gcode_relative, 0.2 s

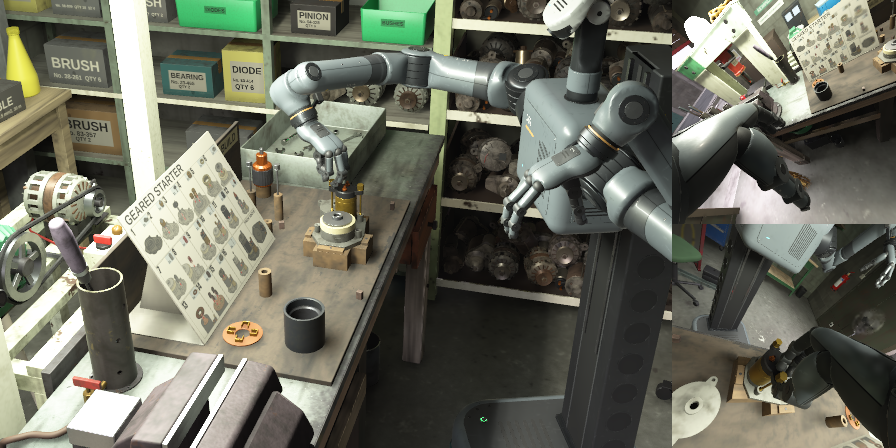R 545 -177 966, -2 4 -100, -68 74 4, 19, tips 17 29 123, 25 64 124, 6 64 124, -13 40 66. L 248 423 1176, 0 1 -100, -100 0 0, 96, tips 17 13 122, 29 -106 123, 6 -107 125, -18 -107 121. Base. Camera 677 1583 1848, -7 -87 -49, -100 8 -1

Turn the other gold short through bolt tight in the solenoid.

T1 G91 G1 X0.0 Y0.0 Z0.0 A0.0 B0.0 C0.0 S19.1
T1 M100 (thumb) 0.0 1.1 0.0
